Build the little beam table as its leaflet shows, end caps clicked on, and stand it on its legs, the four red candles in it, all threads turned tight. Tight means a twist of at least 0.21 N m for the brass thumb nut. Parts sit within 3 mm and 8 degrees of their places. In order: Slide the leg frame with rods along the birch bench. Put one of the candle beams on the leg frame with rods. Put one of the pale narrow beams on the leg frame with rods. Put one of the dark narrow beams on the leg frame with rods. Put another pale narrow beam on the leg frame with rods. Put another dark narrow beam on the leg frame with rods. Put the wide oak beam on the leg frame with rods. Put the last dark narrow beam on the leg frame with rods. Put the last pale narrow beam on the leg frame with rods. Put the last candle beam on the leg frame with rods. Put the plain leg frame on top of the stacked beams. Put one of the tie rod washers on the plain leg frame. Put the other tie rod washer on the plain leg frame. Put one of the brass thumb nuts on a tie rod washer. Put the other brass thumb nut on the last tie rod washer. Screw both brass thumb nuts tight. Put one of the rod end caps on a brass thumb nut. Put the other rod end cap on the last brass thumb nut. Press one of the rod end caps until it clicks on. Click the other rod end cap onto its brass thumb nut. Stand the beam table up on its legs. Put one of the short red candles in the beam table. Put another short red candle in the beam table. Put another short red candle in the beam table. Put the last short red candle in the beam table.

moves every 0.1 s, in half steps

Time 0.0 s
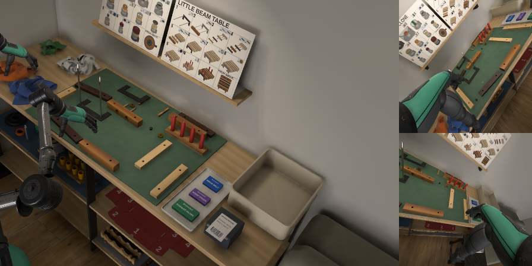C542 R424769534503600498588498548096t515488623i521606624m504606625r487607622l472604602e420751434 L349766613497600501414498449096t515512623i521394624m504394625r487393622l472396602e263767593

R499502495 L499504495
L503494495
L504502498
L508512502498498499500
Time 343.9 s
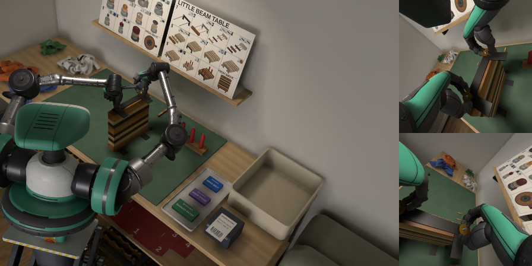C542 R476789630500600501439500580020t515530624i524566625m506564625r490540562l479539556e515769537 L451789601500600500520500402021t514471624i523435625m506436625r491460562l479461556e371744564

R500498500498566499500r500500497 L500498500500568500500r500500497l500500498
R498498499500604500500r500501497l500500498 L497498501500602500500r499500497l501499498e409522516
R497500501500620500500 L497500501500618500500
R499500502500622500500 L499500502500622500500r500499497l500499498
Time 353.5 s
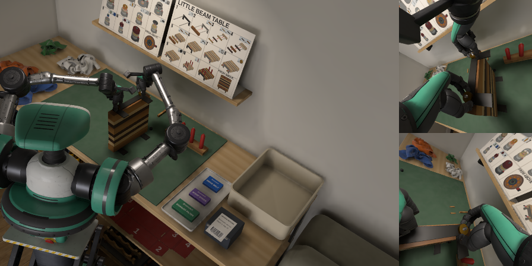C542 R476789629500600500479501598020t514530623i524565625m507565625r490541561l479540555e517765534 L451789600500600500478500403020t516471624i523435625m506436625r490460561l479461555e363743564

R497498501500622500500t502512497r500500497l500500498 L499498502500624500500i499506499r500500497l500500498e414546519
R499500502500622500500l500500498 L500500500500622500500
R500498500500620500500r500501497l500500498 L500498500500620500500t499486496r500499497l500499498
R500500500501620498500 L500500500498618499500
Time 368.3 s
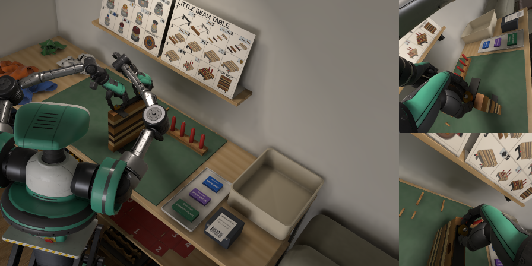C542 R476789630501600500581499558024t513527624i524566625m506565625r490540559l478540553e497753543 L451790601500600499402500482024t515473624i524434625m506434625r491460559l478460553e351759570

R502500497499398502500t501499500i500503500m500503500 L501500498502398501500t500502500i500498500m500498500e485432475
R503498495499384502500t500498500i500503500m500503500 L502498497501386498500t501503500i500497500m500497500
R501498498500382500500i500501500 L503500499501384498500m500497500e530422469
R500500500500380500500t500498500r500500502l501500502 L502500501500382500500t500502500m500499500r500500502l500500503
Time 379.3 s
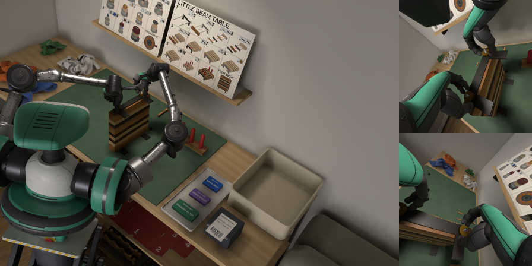C542 R476790630500600501439500579030t515525625i524569626m507570625r491540562l479540556e515764535 L451790600500600500521500402029t515474624i524429625m506430625r490460563l479461557e373731556

Rm500503500 Lm500498500
Rt500497500 L500500500t500503500m500498500r500500501l500500501
Rr499500502l500500501 Lt500502500r500500502l500500502
R500498500500496500500 L499500502500498500500t500502500
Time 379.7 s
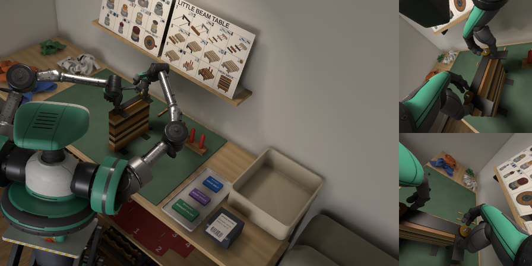C542 R476790630500600501439500579037t515521625i524573626m507572625r490540565l479540558e515764535 L451790601500600500521500402034t515477624i524428625m506428625r490460565l479461558e373731556

R501498503500492500500t500503500i500498500m500499500l500499501 L500500504500496500500
R501500505500492500500t500507500i500494500m500495500r500500501 L499500506500494500500l500500501
L498500508500494500500r500499501
R500500500t500506500i500494500m500495500 L499500506500496500500
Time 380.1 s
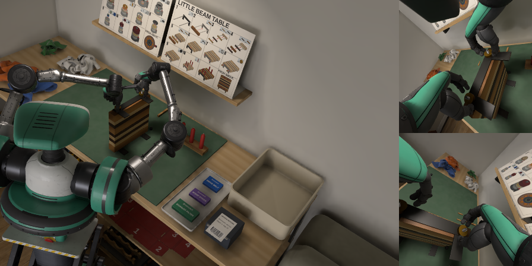C542 R476790631500600500436500577027t515525625i524567626m507568625r490540566l478539559e514764536 L451790602500600500525500403036t515479624i524428625m506428625r490460566l479461559e374732556

Rt500500499i500495500m500495500
Rt500503499i500498500m500499500
Rt501508498i500498499m500498499r500500499l501500499 Lt501500500
Rt501513497i499496498m499497498r500500497l501500497 Li500505500m500505500
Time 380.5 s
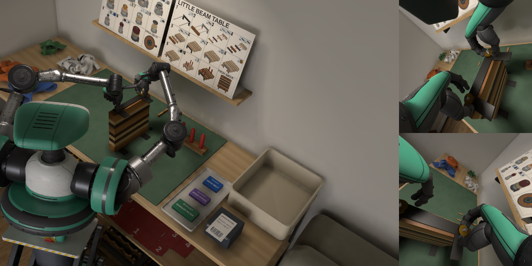C542 R476790630500600500436500577023t515527624i524565625m507565625r490540566l479539559e514764536 L451790602500600500525500403036t515479624i524428625m506428625r490459566l479461559e374732556

Rt501514497i499495498 Lm500509500
Rt501513497i499493498m500496498r500500497 Lm500504500
Rr500500497l501501497 Li500505500m500504500
Rm500496499 Li500502500m501500500
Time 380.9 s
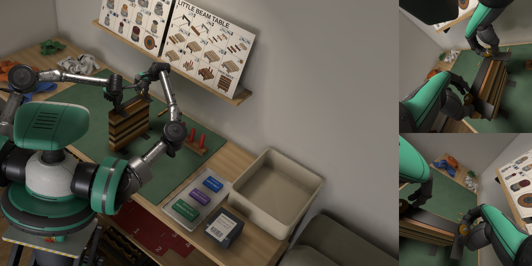C542 R476790630500600500436500577021t514529624i524564625m506564624r490540562l479539555e514764536 L451790602500600500525500403030t515479624i524435625m506435625r490459566l479461559e374732556

Rt502513497r500500497 Lt500495500i499501500m500502500r500500499
Rr500500497l500500498 Lt501489498i499503499m500504499r500500497l500500498
Rt502514496i499493498l500500498 Lt501484497i499505498m500507498l501500497
Rm500495498r500501497l500500498 Lr500500497
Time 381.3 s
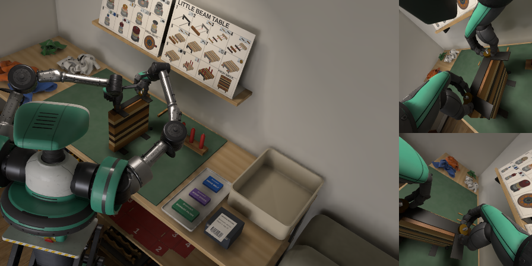C542 R476790630500600501436500577021t515529624i524565625m506565625r490540559l479540553e514764536 L451790602500600500525500403022t515475624i523437624m506439624r491460564l479461557e374732556

L499498502500498500500t501486497i500505499m500505499r500500497l501499497
hold
Rt501512497i498492498r500501499l500501499 Lr499500497l500500498
Lr499500497l500500498
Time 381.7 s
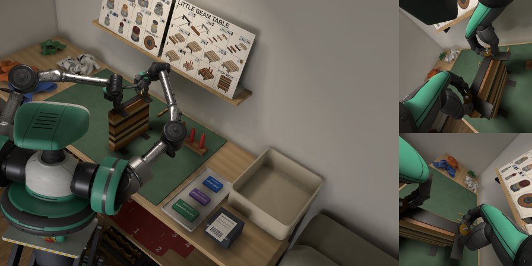C542 R476790630500600501436500577021t514529624i524565625m506565625r490541557l479540551e514764536 L451790602500600500525500403021t515475624i524438625m506439625r490460560l479460555e374732556

Lt502486497i499504499l500500498
Rr499501499l500501500 Lr500499497l500499498
Ll500499498
hold
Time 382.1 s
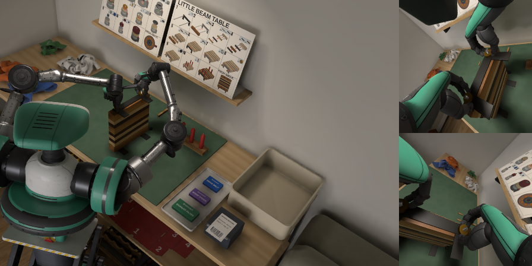C542 R476790630500600501436500577021t514529624i524565625m506565625r490542556l478542551e514764536 L451790602500600500525500403021t515475624i523438625m506439625r490459557l478459552e374732556

R500498500500510500500 L499498502500510500500
R502500501498548499500 L499500502500550500500r500499499l500499499
R502500501498590499500e521468473 L499500502500590500500e414512519
R500500500500614500500t503513496r500501500 L496498502500612500500
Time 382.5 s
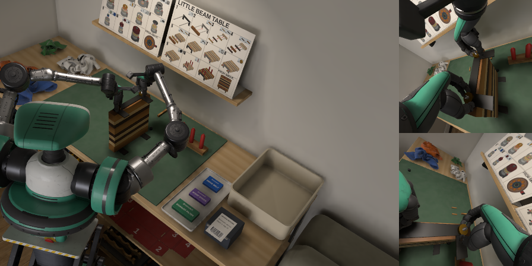C542 R476790630500600500470500595020t511529624i524565625m506564624r490542556l478542551e516762533 L451790602500600499486499401020t519474624i523438625m506440624r490458556l478458551e366733558

R497500501500618500500t505511497i499493498m500497499 L496498502500618500500
R498500503500618500500t507509498i499495498 L497500505500618500500t494488496i499506498r500499499e418560533
R501500503500616500500t508510498i499496499 L500500504501616498500t496487497i499510498m500503499
R497498501503590499500t504506499i500498500m500499500 L503500499499590497500t500495499i500506499m500501500
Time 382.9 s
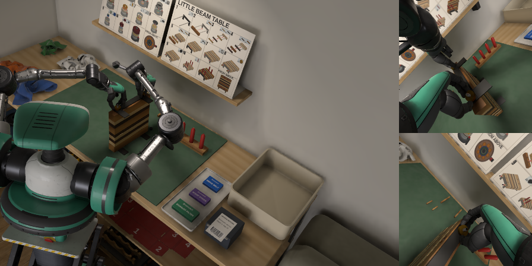C542 R476790630500600500546500589021t512528624i524563625m506564624r490543556l478542551e511754535 L451790602500600500420500440016t514470623i523435626m506443623r490457556l478458551e350744564

R497498501501552498500t500501500i500500501m500502500 L500500500501552498500t503502501i500501500m500499501r500501501
R500500500500494500500t499500500i500501500m500502500e498496499 L502500497500496500500t504504501i500500499m500497501e500490496
R500500500497438501500t501500500i500502500m500503500e537510477 L503500495500440500500t503504500i500499499m500496500
R501500498499400502500t501499499i500503499m500503500 L501500494500400500500t502504500i500498500m500496500
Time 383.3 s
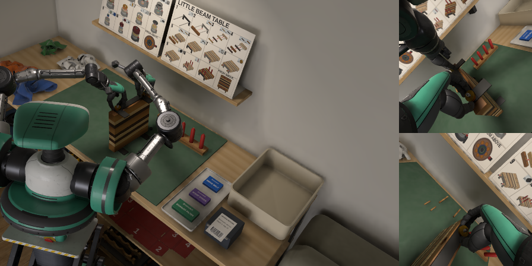C542 R476790630501600500534500594025t510526624i524565625m506567625r490543556l478542551e510753535 L451790602500600499428500430023t518474624i524433625m506440624r490458557l478458551e350744564

R501498498499386502500t501498499i500504500m500504500 L502498497500384500500t501504500i500497500m500495500
R501500498499382502500m500501500 L500500500502380501500
R499500502499382502500t501498500i500503500r500499501l500499501e511540504 L500500504502380501500t498501500m500493501r500501502l500501503e603456468
R499502502501390503500t503498500i500503500m500501500r500500503l500498504 L498500503502390501500t497500500i500498500m500493501r500501506
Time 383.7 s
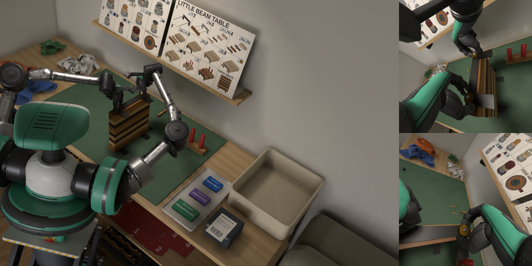C542 R476790630501600499457501590030t511524623i524568625m506569625r490542557l478541552e516761533 L451790602501600499500499400031t518478624i524431625m506434625r490459558l478459552e364733558

R499502502502424504500t503499501m500502501r500499504l500499503 L497502501502424501500t497499500l501502506
R500506500502462504500t503499501r500497505l501498503 L497504501501462503500t498498500l500501503
R498504499502488501500t502500501r500498506l501499504 L497504501501486503500t499498500m500499500r500500502l500500503
Rl501499504 Lm500499500r500500502l500500502
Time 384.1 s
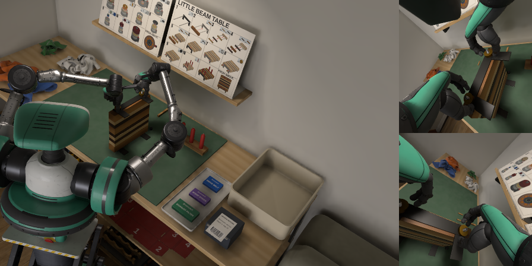C542 R476790630500600501435499576032t513523624i524570625m506571625r490540563l479539557e514764536 L451790602501600499525499403034t515478625i524429625m506430625r490460563l478460557e374732556

Rt502499500
Lt499498500r500500502
Lr500500502l500500501
R501502503500512500500 L497502501502520501500
R501498503500528500500t503499501m500499500r500500501l500500501 L498498499502552501500t500497500i500501500l501501501e450496505
